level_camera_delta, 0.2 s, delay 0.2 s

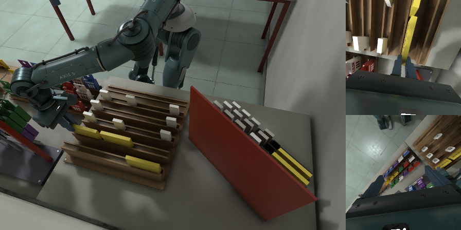R -389 320 655, 0 100 0, 65 0 -76, 110. L -362 602 360, 14 99 -4, -30 1 -96, 10. Base. Camera 695, -4 84 55, 100 4 0

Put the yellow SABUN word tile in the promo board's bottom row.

R500500500 L500483500500500500490 B500500500
